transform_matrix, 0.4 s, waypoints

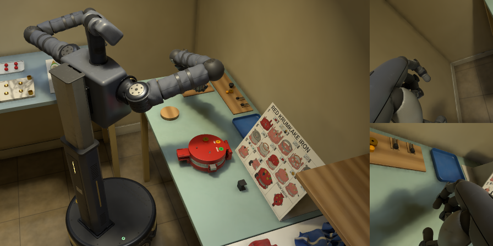R 487 -201 122, 0 0 -100, 41 -91 0, 21, tips 17 22 107, 17 72 108, 7 44 74, -10 40 66, -21 39 59. L 451 403 184, 0 0 -100, -98 18 0, 42, tips 15 -7 118, 15 -86 120, 7 -43 74, -10 -40 66, -21 -39 59. Base. Camera -791 -1160 1295, 59 47 -66, 65 -76 4
right matrix: 0.911 0.413 0.001 0.487 0.413 -0.911 0.005 -0.201 0.003 -0.004 -1.000 0.122; gripper: 0.021; thumb: 0.017 0.022 0.107; index: 0.017 0.072 0.108; middle: 0.007 0.044 0.074; ring: -0.010 0.040 0.066; little: -0.021 0.039 0.059
left matrix: -0.181 -0.983 0.003 0.451 -0.983 0.181 0.001 0.403 -0.001 -0.003 -1.000 0.184; gripper: 0.042; thumb: 0.015 -0.007 0.118; index: 0.015 -0.086 0.120; middle: 0.007 -0.043 0.074; ring: -0.010 -0.040 0.066; little: -0.021 -0.039 0.059
base: 0.000 0.000 0.000

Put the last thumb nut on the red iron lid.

right matrix: 0.615 0.788 -0.001 0.581 0.788 -0.615 0.008 -0.226 0.006 -0.006 -1.000 0.096; index: 0.017 0.073 0.108; middle: 0.007 0.043 0.073; ring: -0.010 0.040 0.065; little: -0.022 0.039 0.059
left matrix: -0.181 -0.983 0.003 0.451 -0.983 0.181 0.001 0.402 -0.001 -0.003 -1.000 0.184; ring: -0.010 -0.040 0.065
